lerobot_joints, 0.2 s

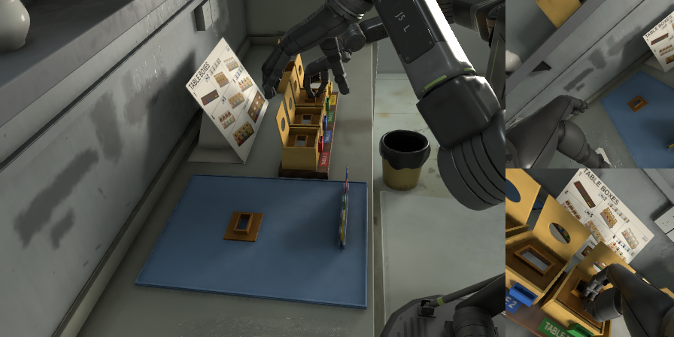R joints 70 75 -84 92 68 -38 23, 514 -448 111, 7 -1 -100, 100 6 7, 1, tips 15 38 124, 23 54 125, 7 53 125, -10 43 56, -22 42 51. L joints 109 58 -62 104 84 -104 43, 433 290 473, 0 0 -100, -100 0 0, 96, tips 15 12 123, 21 -106 124, 4 -106 125, -13 -107 122, -28 -104 102. Torso joints 355. Base. Camera 332 990 793, 24 -80 -56, -97 -23 -9
{"right_j1.pos": 70.3, "right_j2.pos": 75.2, "right_j3.pos": -84.1, "right_j4.pos": 92.0, "right_j5.pos": 68.3, "right_j6.pos": -37.6, "right_j7.pos": 22.6, "right_grip.pos": 1, "right_thumb_x.pos": 15.0, "right_thumb_y.pos": 38.1, "right_thumb_z.pos": 123.8, "right_index_x.pos": 23.2, "right_index_y.pos": 53.9, "right_index_z.pos": 124.9, "right_middle_x.pos": 6.7, "right_middle_y.pos": 53.3, "right_middle_z.pos": 125.2, "right_ring_x.pos": -10.5, "right_ring_y.pos": 43.2, "right_ring_z.pos": 56.0, "right_little_x.pos": -22.1, "right_little_y.pos": 41.7, "right_little_z.pos": 50.6, "left_j1.pos": 109.4, "left_j2.pos": 58.0, "left_j3.pos": -62.3, "left_j4.pos": 104.0, "left_j5.pos": 83.5, "left_j6.pos": -104.1, "left_j7.pos": 43.0, "left_grip.pos": 100, "left_thumb_x.pos": 15.0, "left_thumb_y.pos": 12.0, "left_thumb_z.pos": 123.1, "left_index_x.pos": 21.1, "left_index_y.pos": -105.7, "left_index_z.pos": 124.2, "left_middle_x.pos": 4.0, "left_middle_y.pos": -106.2, "left_middle_z.pos": 125.3, "left_ring_x.pos": -12.5, "left_ring_y.pos": -106.9, "left_ring_z.pos": 121.5, "left_little_x.pos": -28.1, "left_little_y.pos": -104.4, "left_little_z.pos": 102.2, "t1.pos": 354.9, "forward.pos": 0.0, "left.pos": 0.0, "turn_left.pos": 0.0}

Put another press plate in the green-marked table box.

{"right_j1.pos": 68.5, "right_j2.pos": 74.7, "right_j3.pos": -84.3, "right_j4.pos": 90.0, "right_j5.pos": 70.7, "right_j6.pos": -34.3, "right_j7.pos": 20.9, "right_grip.pos": 0, "right_thumb_x.pos": 16.2, "right_thumb_y.pos": 49.0, "right_thumb_z.pos": 119.9, "right_index_x.pos": 22.7, "right_index_y.pos": 48.7, "right_index_z.pos": 122.8, "right_middle_x.pos": 5.8, "right_middle_y.pos": 47.4, "right_middle_z.pos": 122.1, "right_ring_x.pos": -10.7, "right_ring_y.pos": 43.5, "right_ring_z.pos": 55.9, "right_little_x.pos": -21.5, "right_little_y.pos": 41.3, "right_little_z.pos": 50.9, "left_j1.pos": 109.4, "left_j2.pos": 58.0, "left_j3.pos": -62.3, "left_j4.pos": 104.0, "left_j5.pos": 83.5, "left_j6.pos": -104.1, "left_j7.pos": 42.9, "left_grip.pos": 100, "left_thumb_x.pos": 15.0, "left_thumb_y.pos": 12.0, "left_thumb_z.pos": 123.1, "left_index_x.pos": 21.1, "left_index_y.pos": -105.7, "left_index_z.pos": 124.2, "left_middle_x.pos": 4.0, "left_middle_y.pos": -106.2, "left_middle_z.pos": 125.3, "left_ring_x.pos": -12.5, "left_ring_y.pos": -106.9, "left_ring_z.pos": 121.5, "left_little_x.pos": -28.1, "left_little_y.pos": -104.4, "left_little_z.pos": 102.2, "t1.pos": 354.9, "forward.pos": 0.1, "left.pos": 0.1, "turn_left.pos": 0.0}
